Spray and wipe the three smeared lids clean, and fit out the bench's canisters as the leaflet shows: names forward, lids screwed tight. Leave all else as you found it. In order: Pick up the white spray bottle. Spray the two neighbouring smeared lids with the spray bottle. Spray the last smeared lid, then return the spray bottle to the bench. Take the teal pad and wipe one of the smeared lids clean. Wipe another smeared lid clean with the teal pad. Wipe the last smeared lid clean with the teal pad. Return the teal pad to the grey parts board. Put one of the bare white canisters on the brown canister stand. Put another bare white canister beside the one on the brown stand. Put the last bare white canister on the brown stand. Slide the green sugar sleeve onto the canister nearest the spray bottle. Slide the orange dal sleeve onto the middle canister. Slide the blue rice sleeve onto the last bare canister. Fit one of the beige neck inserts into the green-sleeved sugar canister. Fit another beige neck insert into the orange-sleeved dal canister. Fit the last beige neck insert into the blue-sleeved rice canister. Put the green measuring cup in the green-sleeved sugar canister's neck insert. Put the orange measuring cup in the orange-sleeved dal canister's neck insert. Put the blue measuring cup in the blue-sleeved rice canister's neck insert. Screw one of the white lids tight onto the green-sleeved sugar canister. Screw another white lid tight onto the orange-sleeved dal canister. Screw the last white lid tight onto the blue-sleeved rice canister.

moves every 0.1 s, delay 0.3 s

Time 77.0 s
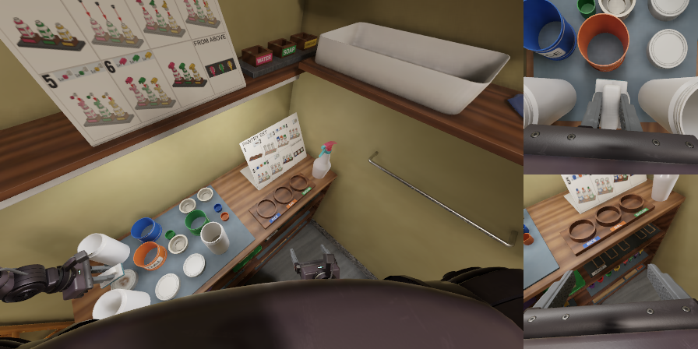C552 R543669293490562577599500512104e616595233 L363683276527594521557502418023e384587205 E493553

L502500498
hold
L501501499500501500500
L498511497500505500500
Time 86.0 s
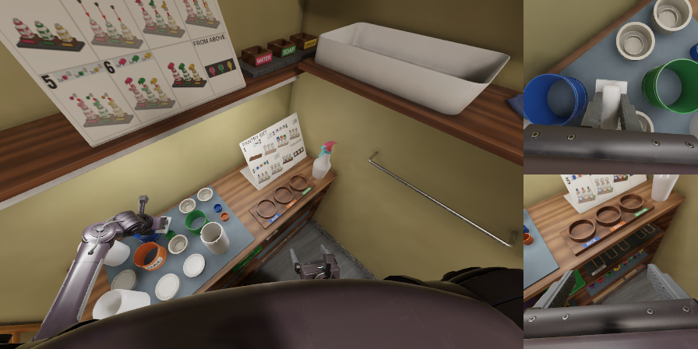C552 R543669293490563577599500512104e616595233 L392688329497592540600503500023e404613223 E493553

L491528519497483499500
L493526511498486499500
L496522504499491500500
L498519500500496500500
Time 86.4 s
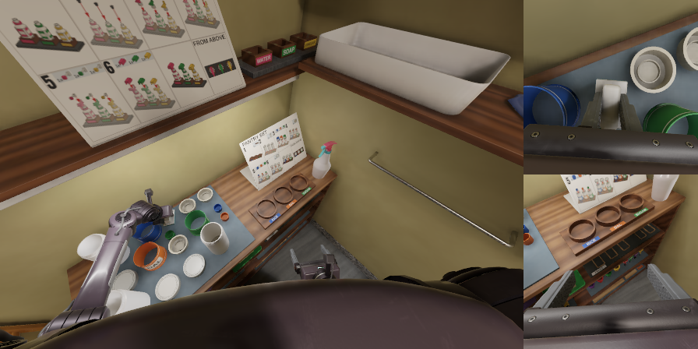C552 R543669293490563577599500512104e616595232 L389698341490593535596500527023e410616238 E493553

L500514499500499500523
L500507498
hold
hold
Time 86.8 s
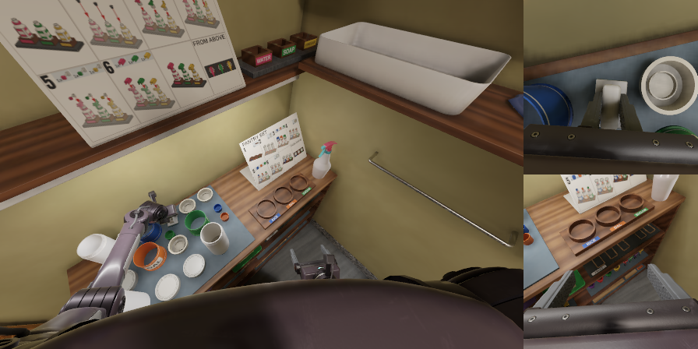C552 R543669293490562577599500512104e616595232 L387708343487594532592500538023e413616248 E493553

hold
hold
L501497499
L501485499
